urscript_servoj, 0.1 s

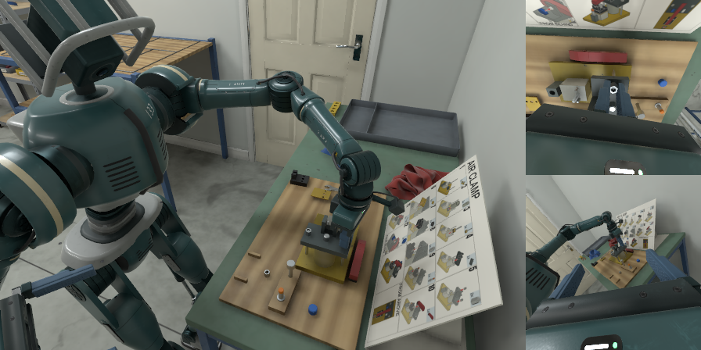R joints -21 30 59 134 -56 79 -25, 293 -302 1149, 57 82 -7, 77 -57 -30, 110. L joints 96 18 -106 66 -79 80 33, 569 112 970, -1 1 -100, -21 -98 -1, 12. Torso joints 429. Base. Camera 600 -424 1542, -33 73 -60, 92 39 -3
servoj([-0.3633, 0.5229, 1.0229, 2.3378, -0.9711, 1.3851, -0.4283]) # right
rq_move(0) # right
servoj([1.6765, 0.3166, -1.8579, 1.1450, -1.3725, 1.3920, 0.5825]) # left
rq_move(227) # left
set_torso([0.429])
set_base([0.000, 0.000, 0.0000])

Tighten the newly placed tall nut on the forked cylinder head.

servoj([1.6593, 0.3238, -1.8258, 1.1450, -1.3946, 1.4057, 0.0930]) # left
rq_move(255) # left
